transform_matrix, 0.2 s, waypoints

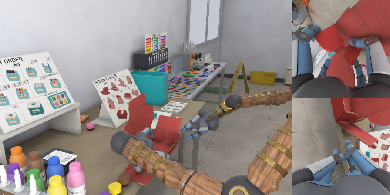R 619 -193 793, 71 39 -58, 60 -76 23, 0, tips 0 27 161, 24 5 188, -1 36 190, -33 3 190. L 707 119 814, 5 -84 -54, 0 54 -84, 98, tips 0 45 179, 95 1 181, 0 -73 179, -80 2 183. Base. Camera 265 1083 1377, 40 -87 -29, -91 -42 0
right matrix: 0.353 0.604 0.714 0.619 0.516 -0.763 0.390 -0.193 0.780 0.231 -0.581 0.793; gripper: 0.000; thumb: 0.000 0.027 0.161; index: 0.024 0.005 0.188; middle: -0.001 0.036 0.190; ring: -0.033 0.003 0.190
left matrix: -0.999 0.000 0.050 0.707 -0.042 0.537 -0.842 0.119 -0.026 -0.843 -0.537 0.814; gripper: 0.098; thumb: 0.000 0.045 0.179; index: 0.095 0.001 0.181; middle: 0.000 -0.073 0.179; ring: -0.080 0.002 0.183
base: 0.000 0.000 0.000

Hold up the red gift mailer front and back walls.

right matrix: 0.353 0.604 0.715 0.619 0.517 -0.762 0.389 -0.192 0.780 0.232 -0.581 0.792; thumb: 0.000 0.029 0.160; index: 0.032 0.005 0.189; middle: -0.001 0.033 0.190; ring: -0.032 0.003 0.190
left matrix: -0.999 -0.001 0.049 0.708 -0.042 0.528 -0.848 0.118 -0.025 -0.849 -0.527 0.811; gripper: 0.108; thumb: 0.000 0.055 0.181; index: 0.094 0.001 0.182; middle: 0.000 -0.072 0.178; ring: -0.078 0.002 0.183
